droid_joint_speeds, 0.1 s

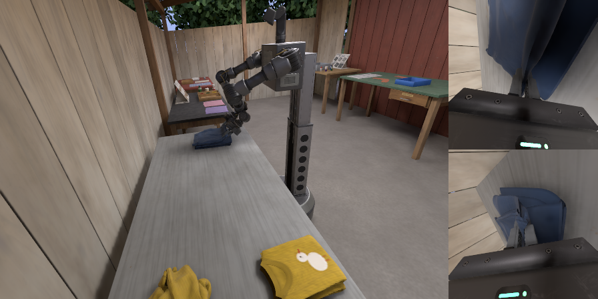R joints 72 12 -140 108 -37 -80 84, 473 -153 59, 75 2 -66, -66 -1 -75, 8. L joints 66 -9 -132 92 -84 -71 128, 470 47 59, 76 1 -65, -65 -1 -76, 8. Torso joints 877. Base. Camera 544 1481 680, -4 -89 -45, -99 9 -9

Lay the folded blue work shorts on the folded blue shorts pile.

[-0.03, -0.10, -0.19, -0.01, 0.11, -0.18, 0.12, 0.95, 0.04, -0.31, -0.45, -0.09, -0.14, 0.13, 0.60, 0.98, -0.009, 0.000, 0.000, 0.00]
